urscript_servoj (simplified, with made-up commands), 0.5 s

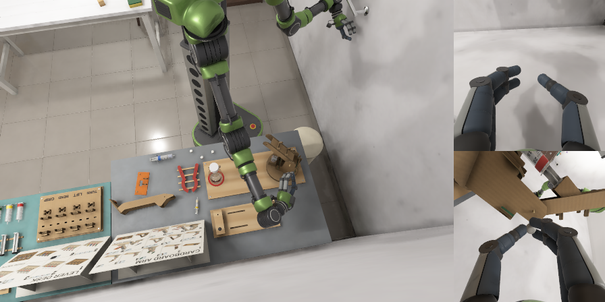R joints 33 38 45 58 -100 -160, 577 -316 967, -27 96 -7, -71 -15 69, 4, tips 0 -12 145, 12 8 146, -12 11 147. L joints 71 23 71 52 -100 -103, 443 593 968, 82 -58 3, 10 9 -99, 28, tips 0 22 146, 12 -22 147, -12 -22 147. Torso joints 637. Base. Camera 535 -739 2096, -22 30 -93, 82 57 -1
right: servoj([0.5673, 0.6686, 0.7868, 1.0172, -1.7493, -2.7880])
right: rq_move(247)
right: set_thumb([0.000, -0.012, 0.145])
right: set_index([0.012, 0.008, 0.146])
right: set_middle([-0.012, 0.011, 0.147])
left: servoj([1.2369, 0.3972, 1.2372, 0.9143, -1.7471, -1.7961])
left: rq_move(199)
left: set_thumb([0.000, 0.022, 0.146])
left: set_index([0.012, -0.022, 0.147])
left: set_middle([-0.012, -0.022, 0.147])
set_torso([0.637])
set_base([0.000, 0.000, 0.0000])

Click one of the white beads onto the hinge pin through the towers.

right: servoj([0.6053, 0.6577, 0.7365, 1.0421, -1.7601, -2.7962])
right: rq_move(255)
right: set_thumb([0.000, -0.002, 0.141])
right: set_index([0.012, 0.001, 0.143])
right: set_middle([-0.012, 0.004, 0.144])
left: servoj([1.0189, 0.2528, 1.3615, 0.9201, -1.8833, -1.5905])
left: rq_move(207)
left: set_thumb([0.000, 0.020, 0.146])
left: set_index([0.012, -0.020, 0.147])
left: set_middle([-0.012, -0.020, 0.146])
set_base([0.000, 0.000, 0.0004])
